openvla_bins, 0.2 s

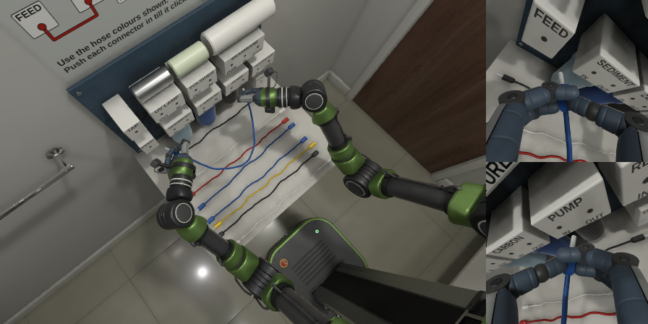R 4 -223 876, -64 -24 73, 76 -31 57, 0, tips 0 -8 127, 12 -2 126, -12 14 131. L -216 -36 825, -37 -51 78, 55 -79 -26, 0, tips 0 8 126, 12 4 127, -12 -14 132. Base. Camera 991, 2 -29 -96

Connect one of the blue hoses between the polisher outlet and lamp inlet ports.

110 136 103 121 105 110 0 128 128 128 128 128 128 128 128 128 137 115 109 141 143 150 0 128 132 130 128 126 130 128 124 131 128 128 128
